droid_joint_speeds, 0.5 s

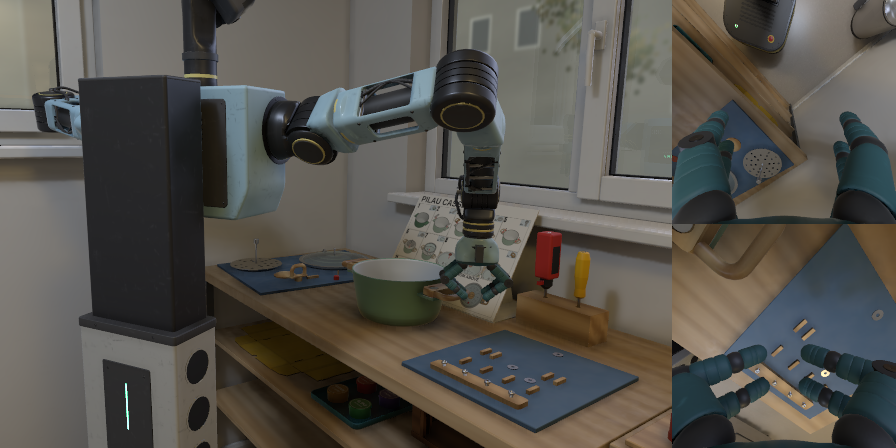R joints 45 112 -77 120 -91 56 -97, 274 -485 119, 0 0 -100, 28 -96 0, 28, tips 19 -22 109, 19 22 109, -19 22 109, -19 -22 109. L joints 135 80 -124 132 -78 93 158, 349 286 289, -1 0 -100, -30 95 0, 112, tips 19 66 131, 19 -66 131, -19 -66 131, -19 66 131. Torso joints 741. Base. Camera -799 -677 446, 90 42 -16, 42 -91 1

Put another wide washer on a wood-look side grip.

[0.07, -0.06, -0.62, -0.65, 0.47, -0.46, -0.69, 0.75, 0.000, 0.000, 0.000, 0.000, 0.000, 0.000, 0.000, 0.000, 0.000, 0.000, 0.000, 0.000, 0.00, 0.00, 0.00, 0.00, 0.00, 0.00, 0.00, 0.00, 0.000, 0.000, 0.000, 0.000, 0.000, 0.000, 0.000, 0.000, 0.000, 0.000, 0.000, 0.000, 0.000, 0.000, 0.000, 0.000]
